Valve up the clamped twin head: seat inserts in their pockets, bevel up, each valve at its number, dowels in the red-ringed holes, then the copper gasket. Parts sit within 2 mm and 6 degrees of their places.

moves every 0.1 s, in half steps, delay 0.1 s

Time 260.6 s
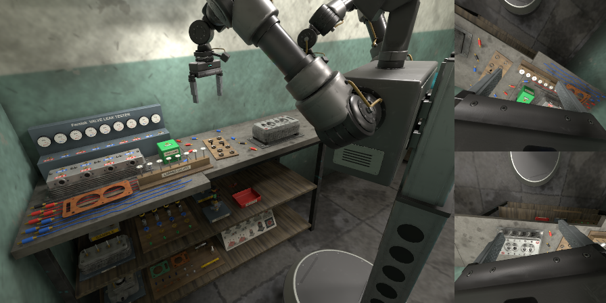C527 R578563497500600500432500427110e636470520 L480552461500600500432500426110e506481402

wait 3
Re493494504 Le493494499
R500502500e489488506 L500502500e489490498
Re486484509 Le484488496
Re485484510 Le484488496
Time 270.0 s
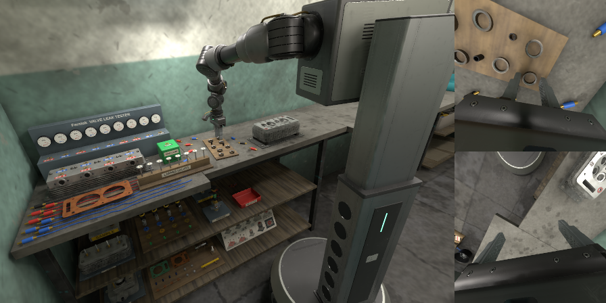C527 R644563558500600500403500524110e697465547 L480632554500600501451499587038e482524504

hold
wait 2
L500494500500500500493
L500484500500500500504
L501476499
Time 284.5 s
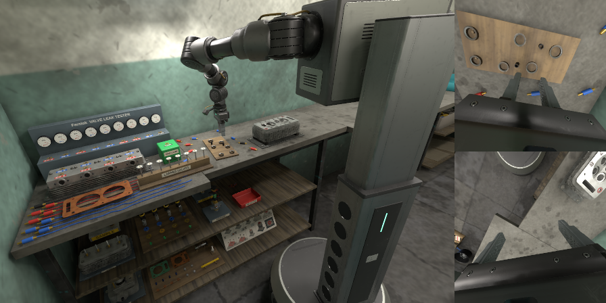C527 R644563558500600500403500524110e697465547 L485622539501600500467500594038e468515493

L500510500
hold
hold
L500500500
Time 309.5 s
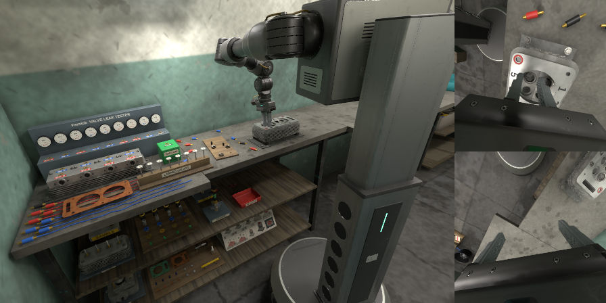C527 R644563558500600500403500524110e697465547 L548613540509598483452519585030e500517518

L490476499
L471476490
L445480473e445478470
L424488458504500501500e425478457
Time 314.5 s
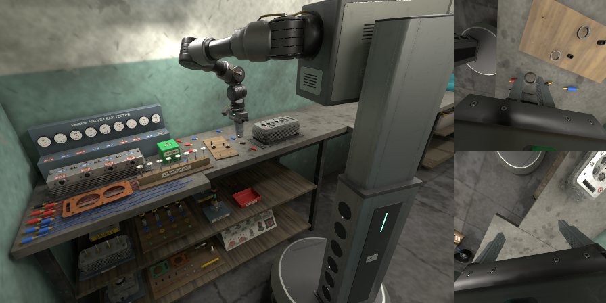C527 R644563558500600500403500524110e697465547 L512615519503600494451507587026e468514492

L598462559493500496500
L599462561493500496500
L601464562493500496500
L601472559493500496500e594482561
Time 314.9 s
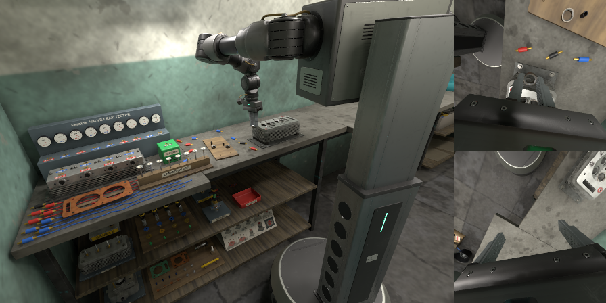C527 R644563558500600500403500524110e697465547 L531607532506599489452513587026e483512508

L601484556493500496500
L586504546
L563530526
L534540510
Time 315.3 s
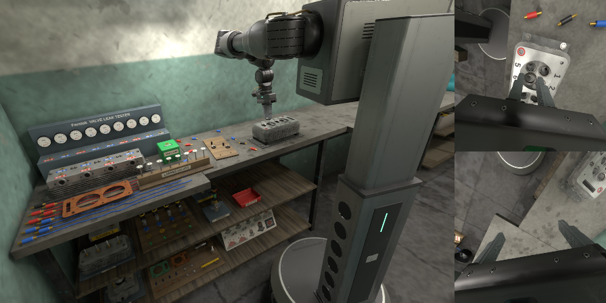C527 R644563558500600500403500524110e697465547 L551603543508598484452518586026e502510519

L513532501
L501518499
hold
hold
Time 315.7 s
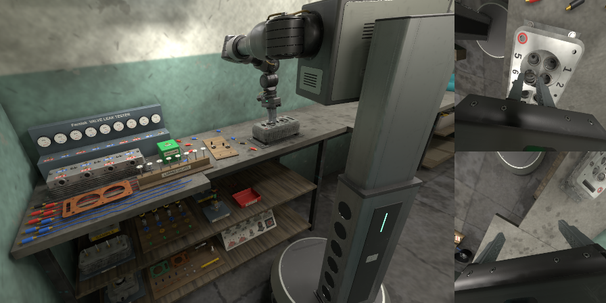C527 R644563558500600500403500524110e697465547 L555610545508598484452518586026e507515521

hold
hold
L498506496499500499500
L498512496
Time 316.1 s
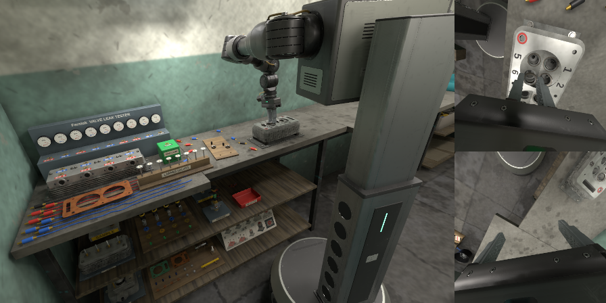C527 R644563558500600500403500524110e697465547 L555610545508598484452518586026e507515521

L498514496
L500512497
hold
L501502499
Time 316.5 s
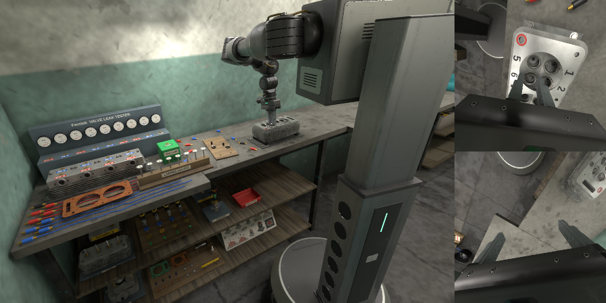C527 R644563558500600500403500524110e697465547 L555612544509598484452519586026e507517521

hold
hold
L500500500500500500510
L500500500500500500504
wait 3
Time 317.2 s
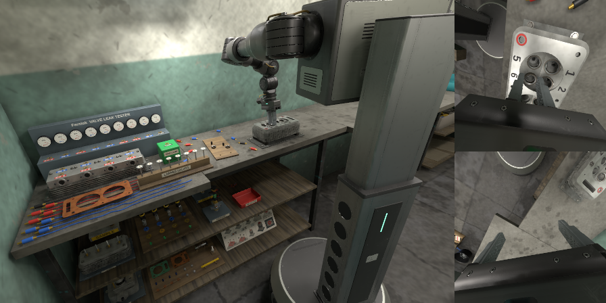C527 R644563558500600500403500524110e697465547 L555613544509598484452518586026e507517521

hold
hold
hold
L500496500500500500505
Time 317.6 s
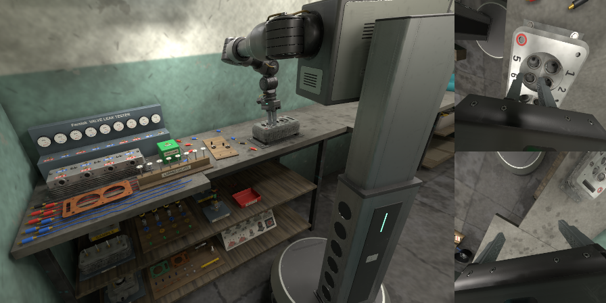C527 R644563558500600500403500524110e697465547 L555613544509598484452518586030e507517521

L499488501
L494476503
L487466502
L465466497
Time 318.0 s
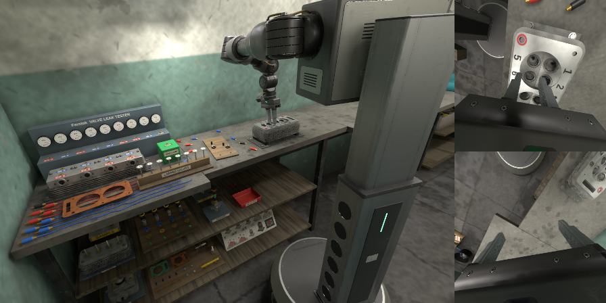C527 R644563558500600500403500524110e697465547 L555610544509598484452518586035e506516521

L432470491
L403484483501500501500
L386500478507498504500e414482454
L380516472511500505500
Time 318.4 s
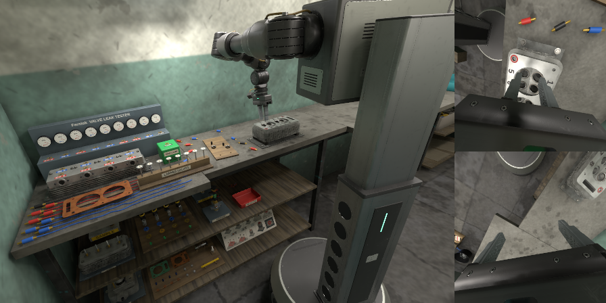C527 R644563558500600500403500524110e697465547 L541605542508598485452517586035e496511516

L382524471510500504500
L383530470507500504500
L385532471506500505500
L385532471506500505500
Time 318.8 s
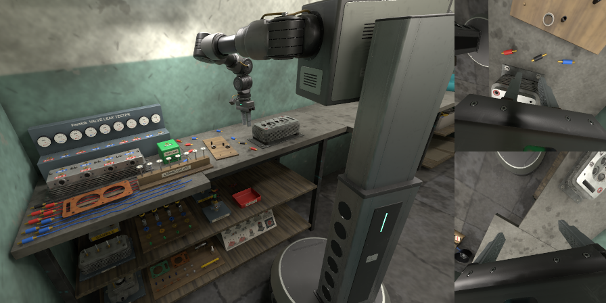C527 R644563558500600500403500524110e697465547 L517610536505599491451510587035e479511505

L386530472507500504500e442504439
L385532471507500504500e443504432
L386532472510500504500e447508431
L389534472509500505500e454512435
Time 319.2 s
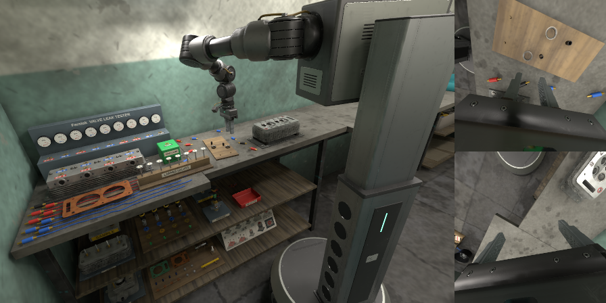C527 R644563558500600500403500524110e697465547 L494616530502600496451505587035e467512492

L400538475507500504500e467512450
L423536480e479514464
L450530489
L476522494
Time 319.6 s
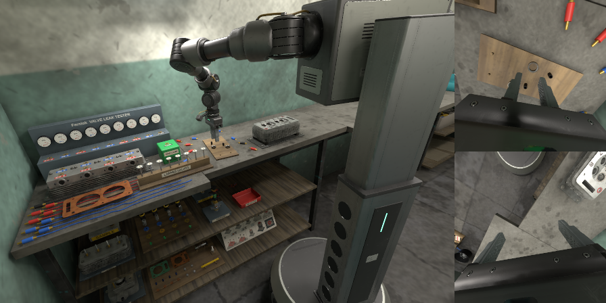C527 R644563558500600500403500524110e697465547 L476623525501600500451500587035e460515481

hold
hold
hold
hold
L500510500
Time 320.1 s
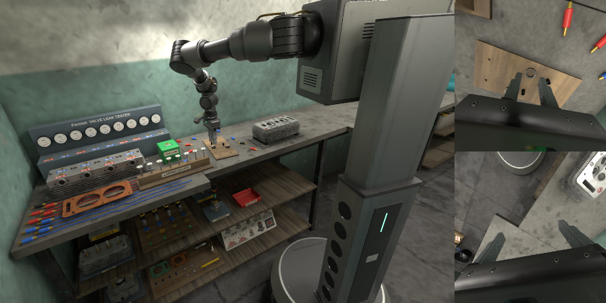C527 R644563558500600500403500524110e697465547 L474625525500600500451500587035e460516480

L500520500
L500528500
L500528503
L500524500
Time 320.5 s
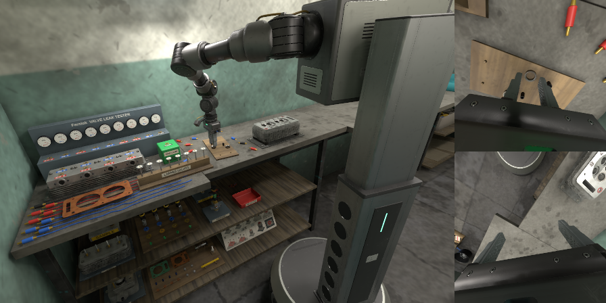C527 R644563558500600500403500524110e697465547 L474629525500600500451500587035e461519480

L500516500
L500506500
hold
hold
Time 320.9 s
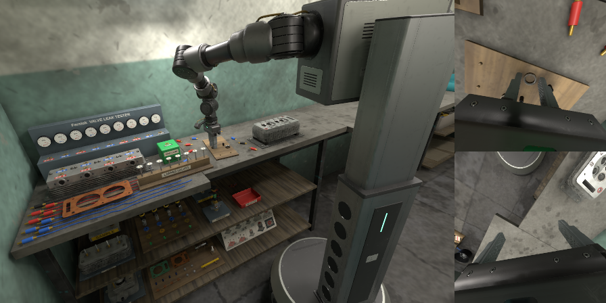C527 R644563558500600500403500524110e697465547 L474632525500600500451500587035e461521481

L500500500501500501485
hold
hold
hold
hold
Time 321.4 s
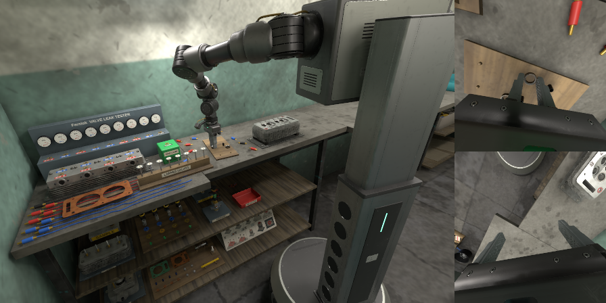C527 R644563558500600500403500524110e697465547 L474632525500600501451499587026e461521481

hold
L500494500500500500493
L500484500500500500504
L500476500
L501472499
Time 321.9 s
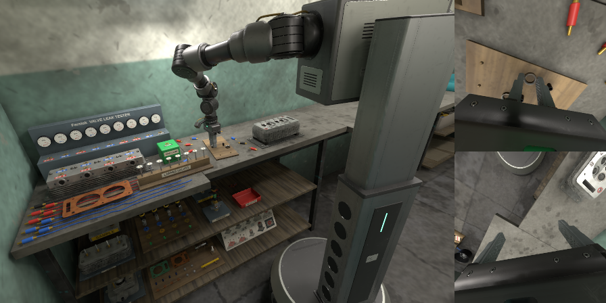C527 R644563558500600500403500524110e697465547 L474630525500600501451499587026e461520481

L509460503
L520440505
L540428513e500458511
L566426518497500500500e512458528
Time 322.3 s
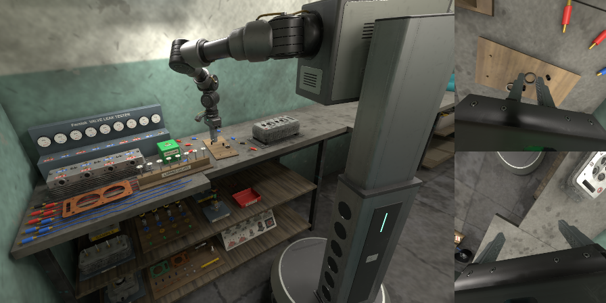C527 R644563558500600500403500524110e697465547 L476621526500600501451499587026e459516479

L587440524496500499500e527468547
L604454529493500496500e540482562
L610474529491500495500e549494568
L613484532491500495500e559500575
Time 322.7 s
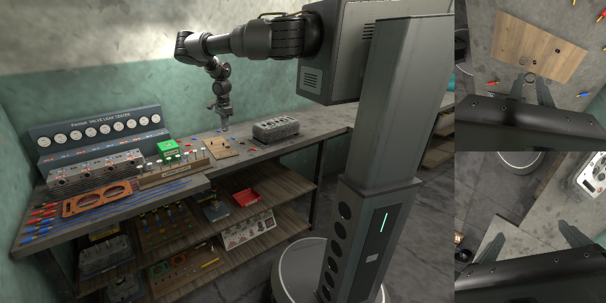C527 R644563558500600500403500524110e697465547 L494610531501600498451503587026e464509487

L611492531493500496500e563504570
L611494531493500496500e570504571
L613494529494500497500
L613494532496500496500
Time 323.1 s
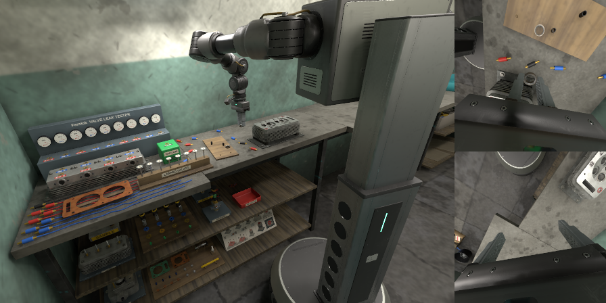C527 R644563558500600500403500524110e697465547 L516608537504600492451508587026e476509501

L613494532496500496500
L611494531496500496500
L611494531494500497500
L611494531493500496500e595502548
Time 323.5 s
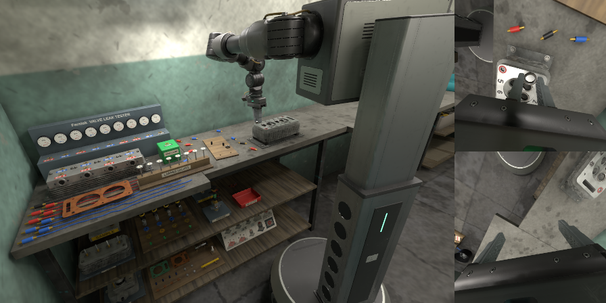C527 R644563558500600500403500524110e697465547 L538607544506599489451512586026e491511513

L610496529493500496500
L607500529496500496500
L594506523497500497500
L570512516
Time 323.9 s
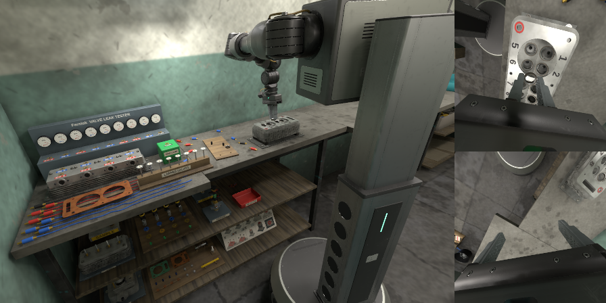C527 R644563558500600500403500524110e697465547 L560607550508598485452518586026e511513523

L544516509
L519516504
L504512498
hold
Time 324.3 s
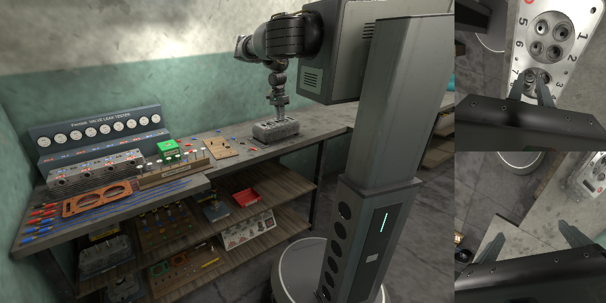C527 R644563558500600500403500524110e697465547 L568610552509598484452518586026e521516525

hold
hold
hold
L501504499
L500510497
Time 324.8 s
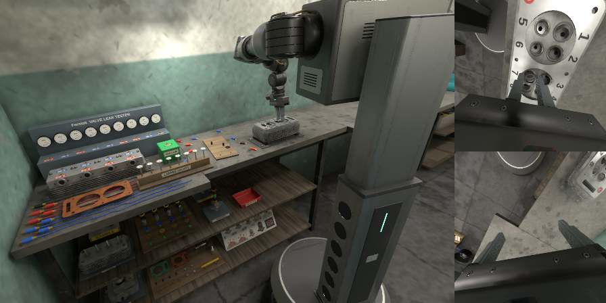C527 R644563558500600500403500524110e697465547 L568610552509598485452518586026e520516525

L501514496
L500512497
hold
hold
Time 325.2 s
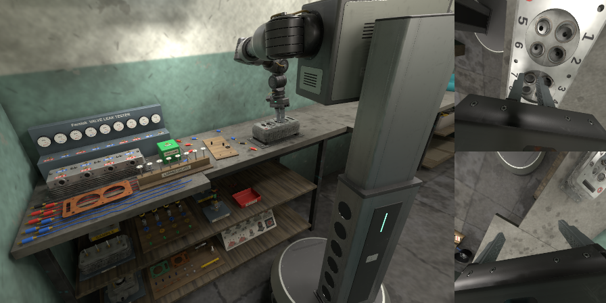C527 R644563558500600500403500524110e697465547 L568613551509598485452518586026e521518525

hold
hold
L501500499499500501510
L501500499499500501504
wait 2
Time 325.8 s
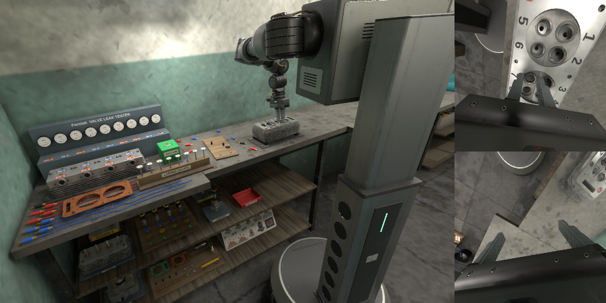C527 R644563558500600500403500524110e697465547 L568613551508598484452518586035e522518525

L500498500
L499492501
L496486502500500500505
L490482499
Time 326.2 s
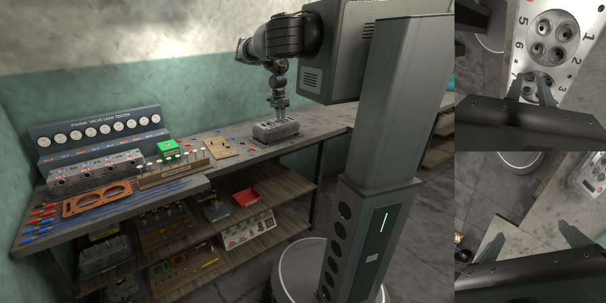C527 R644563558500600500403500524110e697465547 L568612551508598484452518586030e522518525

L480480495
L454482487
L429484477501502499500e424480481
L407490467504510501500e410480473
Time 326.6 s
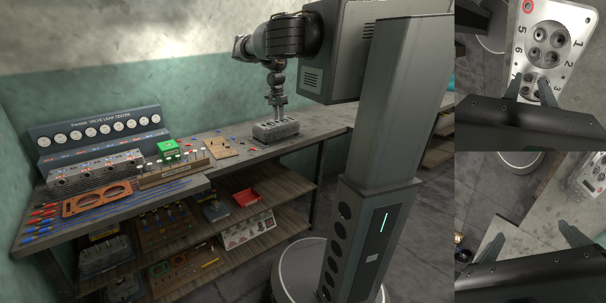C527 R644563558500600500403500524110e697465547 L564608550508598484452518586035e516515524

L397492463509518503500e406476466
L394496461509522503500
L396496462509520503500
L393498462507516504500
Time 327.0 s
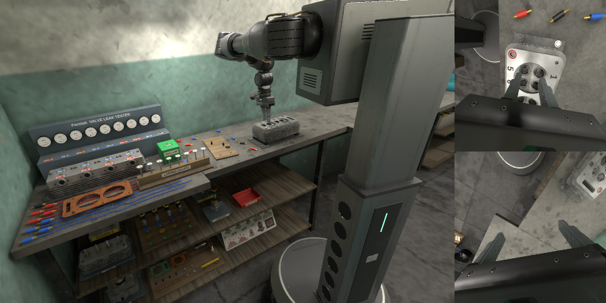C527 R644563558500600500403500524110e697465547 L544607543506599488460513591035e498511517

L393498462506514503500
L393500462507514501500
L391500461507516501500e419486434
L393504459509518503500e426484433
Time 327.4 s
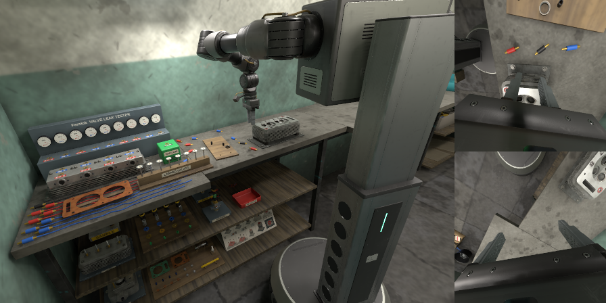C527 R644563558500600500403500524110e697465547 L523607535503600493470508595035e480509506

L396512462510518504500
L401530465507516504500
L414550469506510503500
L436568475501506501500
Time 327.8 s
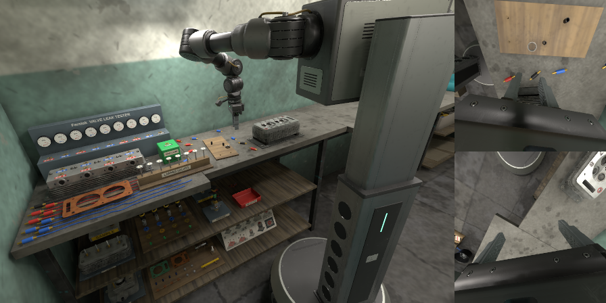C527 R644563558500600500403500524110e697465547 L503609527500600499482501598035e467508491

L458576483
L481560493
L493540499
L500518500
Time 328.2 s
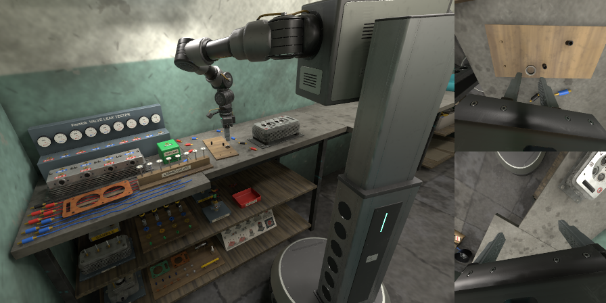C527 R644563558500600500403500524110e697465547 L493623524500600499484501599035e464516486

hold
hold
hold
hold
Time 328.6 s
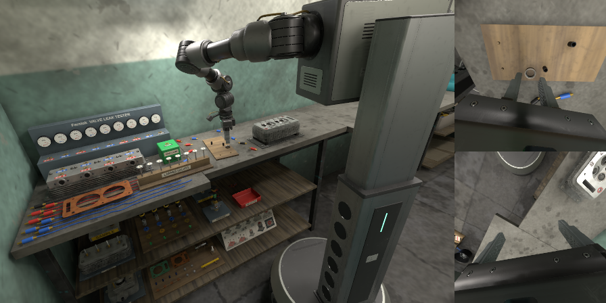C527 R644563558500600500403500524110e697465547 L493625524500600499484501599035e464517486

L501510501
L500520500
L500530500501498499500
L499530501503498500500e506512505
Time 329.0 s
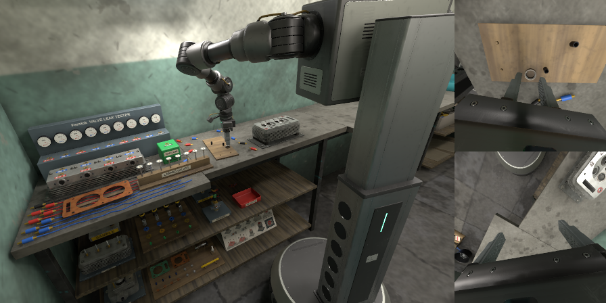C527 R644563558500600500403500524110e697465547 L493628524500600499484501599035e464519486

L500524500e506510505
L500514500
hold
L500502500
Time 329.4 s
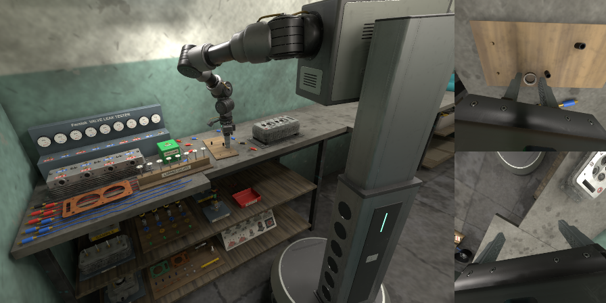C527 R644563558500600500403500524110e697465547 L493632524500600500483500599035e465521487

hold
L500500500500500500485
hold
hold
hold
